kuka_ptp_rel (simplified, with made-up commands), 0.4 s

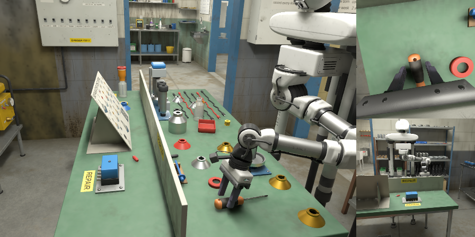R joints -103 80 94 135 108 83 -34, 570 192 36, 23 0 -97, 3 -100 1, 51. Torso joints 680. Base. Camera 952 825 608, -29 -88 -38, -95 30 3

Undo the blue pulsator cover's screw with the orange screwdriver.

PTP_REL {A1 0.37, A2 -0.91, A3 2.12, A4 -0.86, A5 2.19, A6 -1.16, A7 -0.01}
GRIP(45.5)
